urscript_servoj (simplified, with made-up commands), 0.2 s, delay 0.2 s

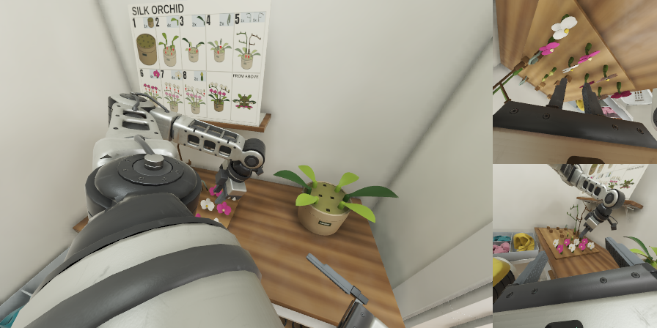R joints 31 31 -77 121 116 -24 79, 201 125 180, -24 97 2, 89 21 42, 110. L joints 70 97 -91 131 74 -105 25, 184 448 122, -40 36 -84, -26 -93 -27, 30. Torso joints 481. Base. Head 61 36. Camera 82 77 520, 39 71 -59, 87 -49 0
right: servoj([0.5489, 0.5425, -1.3418, 2.1114, 2.0167, -0.4128, 1.3807])
right: rq_move(0)
left: servoj([1.2179, 1.6889, -1.5924, 2.2878, 1.2995, -1.8284, 0.4322])
left: rq_move(185)
set_torso([0.481])
set_base([0.000, 0.000, 0.0000])
set_head([1.0629, 0.6277])

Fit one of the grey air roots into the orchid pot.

left: servoj([1.1233, 1.6615, -1.6184, 2.1157, 1.1443, -1.8596, 0.0632])
set_base([0.000, 0.000, 0.0005])
